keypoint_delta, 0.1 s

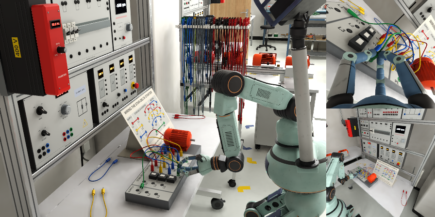R 55 796 1315, -93 25 27, 23 -17 96, 4, tips 0 -20 145, 4 0 146, -5 2 146. Base. Camera 881, -1 36 93, 100 3 0

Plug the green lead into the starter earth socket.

R500500501494504477505496523t500524487i467484469m533482469 B500500500
